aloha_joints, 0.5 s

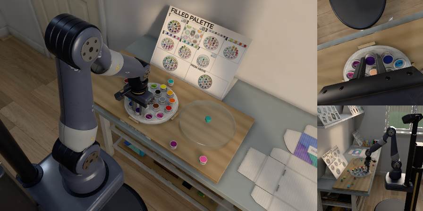R joints -2 18 114 0 48 2, 377 13 59, 0 0 -100, 0 100 0, 26. Torso joints 418. Base. Camera -134 -400 867, 55 34 -76, 58 -81 6
[-0.037, 0.317, 1.981, 0.006, 0.840, 0.034, 0.24, 0.418, 0.000, 0.000, 0.000]

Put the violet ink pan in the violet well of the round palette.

[-0.036, 0.322, 1.985, 0.005, 0.831, 0.032, 0.37, 0.418, 0.000, 0.000, 0.000]
